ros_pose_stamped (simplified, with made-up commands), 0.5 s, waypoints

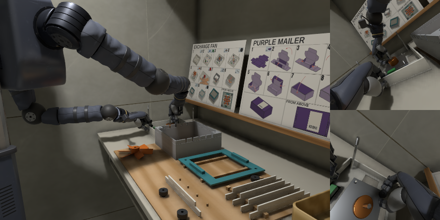R 660 -206 839, -6 -7 -100, 64 76 -9, 26, tips 15 26 125, 24 68 125, 6 68 126, -10 39 64, -21 39 58. L 522 -137 823, 47 -19 -86, -81 29 -50, 0, tips 13 -51 119, 16 -62 124, 7 -45 63, -10 -43 56, -22 -42 51. Base. Camera -427 -875 1189, 81 54 -22, 55 -83 -3
right_pose: {position: {x: 0.6600, y: -0.2064, z: 0.8395}, orientation: {x: -0.342, y: -0.938, z: 0.043, w: 0.015}}
right_gripper: {position: 0.0263}
right_thumb: {thumb_x: 0.0145, thumb_y: 0.0264, thumb_z: 0.1246}
right_index: {index_x: 0.0237, index_y: 0.0678, index_z: 0.1252}
right_middle: {middle_x: 0.0063, middle_y: 0.0676, middle_z: 0.1255}
right_ring: {ring_x: -0.0095, ring_y: 0.0394, ring_z: 0.0639}
right_little: {little_x: -0.0211, little_y: 0.0394, little_z: 0.0585}
left_pose: {position: {x: 0.5221, y: -0.1373, z: 0.8231}, orientation: {x: -0.555, y: 0.790, z: -0.219, w: 0.142}}
left_gripper: {position: 0.0000}
left_thumb: {thumb_x: 0.0128, thumb_y: -0.0514, thumb_z: 0.1192}
left_index: {index_x: 0.0157, index_y: -0.0616, index_z: 0.1243}
left_middle: {middle_x: 0.0066, middle_y: -0.0449, middle_z: 0.0626}
left_ring: {ring_x: -0.0102, ring_y: -0.0432, ring_z: 0.0555}
left_little: {little_x: -0.0222, little_y: -0.0422, little_z: 0.0509}
base: {forward: 0.0000, left: 0.0000, turn_left: 0.000}

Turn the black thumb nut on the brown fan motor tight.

right_pose: {position: {x: 0.6618, y: -0.2061, z: 0.8372}, orientation: {x: -0.327, y: -0.944, z: 0.041, w: 0.014}}
right_gripper: {position: 0.0051}
right_thumb: {thumb_x: 0.0149, thumb_y: 0.0291, thumb_z: 0.1239}
right_index: {index_x: 0.0238, index_y: 0.0602, index_z: 0.1253}
right_middle: {middle_x: 0.0063, middle_y: 0.0642, middle_z: 0.1249}
right_ring: {ring_x: -0.0104, ring_y: 0.0398, ring_z: 0.0663}
right_little: {little_x: -0.0212, little_y: 0.0386, little_z: 0.0593}
left_pose: {position: {x: 0.5236, y: -0.1367, z: 0.8132}, orientation: {x: -0.556, y: 0.792, z: -0.212, w: 0.138}}
left_thumb: {thumb_x: 0.0258, thumb_y: -0.0800, thumb_z: 0.0994}
left_index: {index_x: 0.0307, index_y: -0.0082, index_z: 0.0826}
left_middle: {middle_x: 0.0065, middle_y: -0.0449, middle_z: 0.0626}
left_ring: {ring_x: -0.0104, ring_y: -0.0435, ring_z: 0.0553}
left_little: {little_x: -0.0218, little_y: -0.0423, little_z: 0.0510}
